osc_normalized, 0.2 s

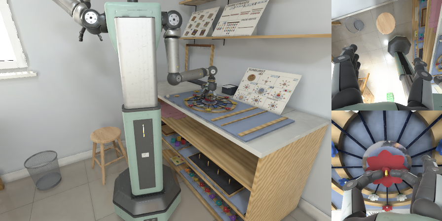R 133 -564 842, -1 1 -100, 93 36 -1, 13, tips 0 -17 129, 23 83 143, 0 14 130, -23 83 143. L 411 330 1315, 0 0 -100, 0 -100 0, 126, tips 0 76 145, 23 -74 147, 0 -74 147, -23 -74 147. Base. Camera -1118 34 1308, 91 -17 -38, -19 -98 -2

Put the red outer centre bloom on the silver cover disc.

[0.000, 0.000, 0.000, 0.000, 0.000, 0.000, 1.00, 0.000, -0.008, 0.003, 0.000, 0.000, 0.000, 0.000, 0.014, 0.008, 0.000, 0.000, 0.000, 0.000, 0.000, 0.000, 0.000, 0.000, 0.000, -1.00, 0.000, 0.000, 0.000, 0.000, 0.000, 0.000, 0.000, 0.000, 0.000, 0.000, 0.000, 0.000, 0.000, 0.000, 0.000]
